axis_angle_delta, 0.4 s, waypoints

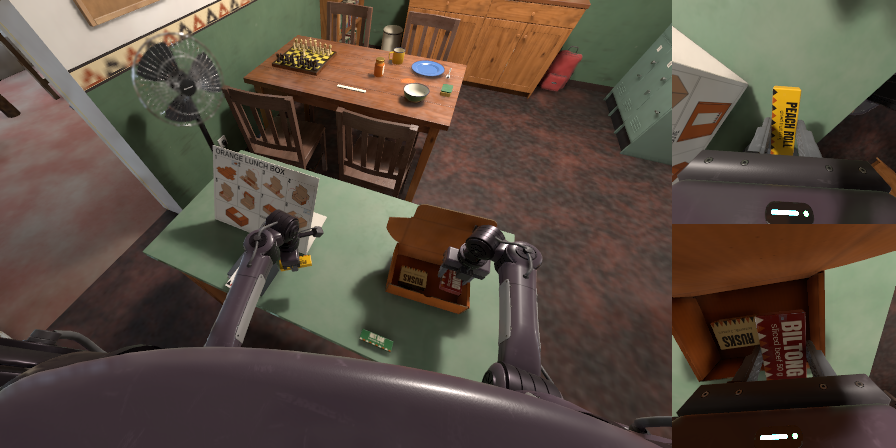R 474 -306 116, -1 0 -100, -24 -97 1, 59. L 456 187 122, 1 0 -100, -95 -31 -1, 33. Base. Camera 127 9 850, 56 7 -83, 13 -99 0

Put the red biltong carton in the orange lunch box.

right position: 2.2 -0.2 -5.4; rotation: 0.04 -0.13 0.99 3.2; gripper: 5.3
left position: -0.1 0.0 0.1; gripper: 2.5
base: 0.0 0.0 0.0
